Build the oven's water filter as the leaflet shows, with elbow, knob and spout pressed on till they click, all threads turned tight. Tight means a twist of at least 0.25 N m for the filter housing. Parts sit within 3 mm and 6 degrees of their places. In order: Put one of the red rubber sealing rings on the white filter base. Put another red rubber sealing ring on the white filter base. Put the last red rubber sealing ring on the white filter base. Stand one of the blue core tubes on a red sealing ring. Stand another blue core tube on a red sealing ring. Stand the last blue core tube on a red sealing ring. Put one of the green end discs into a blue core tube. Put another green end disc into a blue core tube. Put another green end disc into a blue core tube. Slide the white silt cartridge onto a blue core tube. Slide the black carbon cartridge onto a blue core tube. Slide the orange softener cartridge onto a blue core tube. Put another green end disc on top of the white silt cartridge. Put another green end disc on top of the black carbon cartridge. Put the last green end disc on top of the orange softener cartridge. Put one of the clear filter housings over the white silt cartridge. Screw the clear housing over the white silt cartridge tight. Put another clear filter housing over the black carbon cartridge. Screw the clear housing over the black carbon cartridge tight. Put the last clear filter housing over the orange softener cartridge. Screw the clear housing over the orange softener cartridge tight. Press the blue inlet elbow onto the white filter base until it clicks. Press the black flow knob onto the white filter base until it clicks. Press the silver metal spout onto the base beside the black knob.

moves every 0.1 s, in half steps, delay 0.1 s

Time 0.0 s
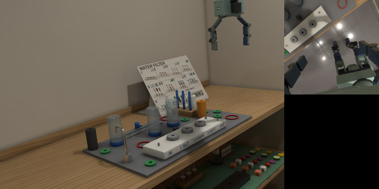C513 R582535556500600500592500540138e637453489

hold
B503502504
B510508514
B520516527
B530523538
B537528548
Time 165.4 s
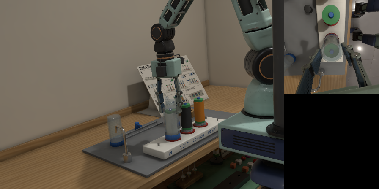C513 R518583536500600500572500431057e565455490

R499502499501580501500
R499502499501556501500
R499502499501540501500
R499500499501528501500
R499500499501522501500
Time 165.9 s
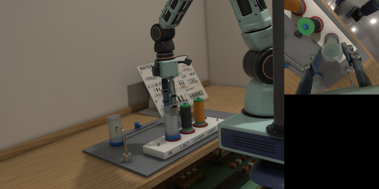C513 R518583536500600500521500402058e563456487

R500500500
hold
R501500501500504500500
hold
R500500500500504500510
hold
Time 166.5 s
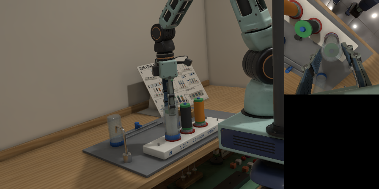C513 R518583536500600500515500401057e563456487

hold
R500500500
R500498500
R500478500
R501458501
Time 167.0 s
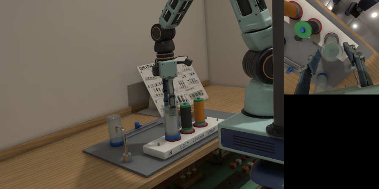C513 R518582536500600500513500401068e565455487

R502446510500494500500
R501446523500488500500
R502462542500472500500
R505482561499456499500
R505498569500442497500
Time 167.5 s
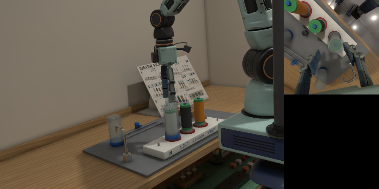C513 R518570542499600500529500404068e569454489

R506508572501432499503
R507512568500428500500
R505514566500426500504
R505514566501424501500
R505512563501424501500
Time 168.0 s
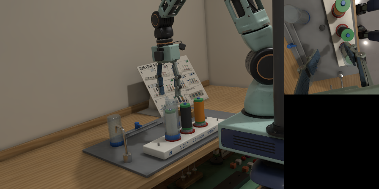C513 R520573561500600499581499441072e558458497

R506510562500424500500
R505512561500424500500
R505512563501424501500
R505512566501426501500
R505512569501428499500
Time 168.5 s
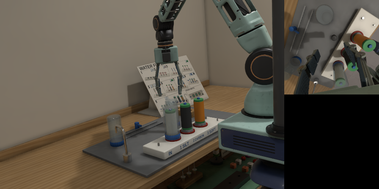C513 R521576578500600499600500508072e553464510

R507514570501432499500e484528548
R505512563501444501500e488526543
R505510555501456501500
R505508542501470501500
R502506528500484500500
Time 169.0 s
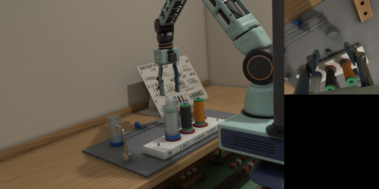C513 R523579596500600500581500558072e550470523

R499502513500492500500
hold
hold
hold
R500500500
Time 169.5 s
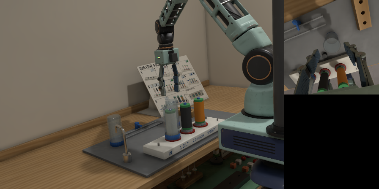C513 R523579598500600500578500562072e550471524

R500510500
R500526500
R500544500
R500552500
R500548500
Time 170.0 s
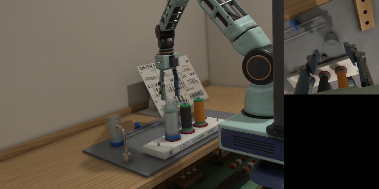C513 R523588598500600499578500562072e548474527

R501536501
R501520501
hold
hold
R500500500500500500476
R500500500
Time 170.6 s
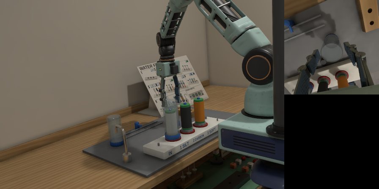C513 R523593598500600499578500562072e547476528

hold
hold
hold
hold
hold
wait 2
